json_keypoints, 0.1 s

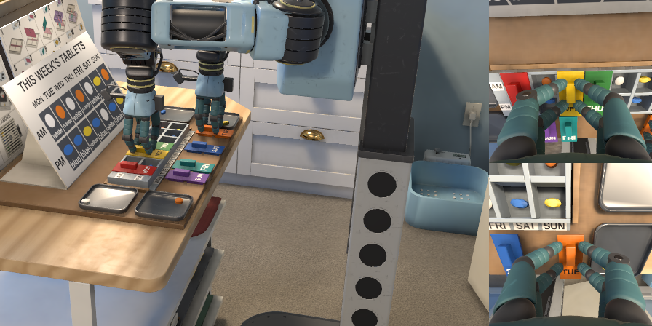R 312 -145 818, 0 0 -100, 3 -100 0, 21, tips 19 -19 131, 19 19 131, -19 19 131, -19 -19 131. L 416 48 832, 0 0 -100, -2 -100 0, 8, tips 19 12 130, 19 -12 130, -19 -10 130, -19 12 130. Base. Camera -85 1421 1492, 17 -88 -43, -98 -21 3
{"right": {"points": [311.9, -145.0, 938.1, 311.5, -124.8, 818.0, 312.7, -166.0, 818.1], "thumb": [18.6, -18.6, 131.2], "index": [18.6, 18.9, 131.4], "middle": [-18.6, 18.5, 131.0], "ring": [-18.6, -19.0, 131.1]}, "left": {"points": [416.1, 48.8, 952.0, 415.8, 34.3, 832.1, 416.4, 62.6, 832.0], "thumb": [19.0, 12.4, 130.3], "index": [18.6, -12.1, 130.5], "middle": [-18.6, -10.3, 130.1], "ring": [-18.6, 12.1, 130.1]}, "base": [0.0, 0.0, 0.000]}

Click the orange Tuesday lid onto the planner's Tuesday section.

{"right": {"points": [311.4, -145.0, 938.4, 311.2, -125.0, 818.3, 312.3, -166.0, 818.5], "thumb": [18.5, -18.5, 131.2], "index": [18.6, 18.8, 131.5], "middle": [-18.6, 18.1, 130.6], "ring": [-18.6, -19.1, 131.0]}, "left": {"points": [416.2, 48.2, 955.2, 415.9, 37.8, 835.3, 416.3, 57.8, 835.2], "thumb": [19.0, 2.9, 126.8], "index": [18.6, 2.9, 123.9], "middle": [-18.6, 3.2, 124.5], "ring": [-18.6, -1.9, 124.6]}, "base": [0.0, 0.1, 0.000]}
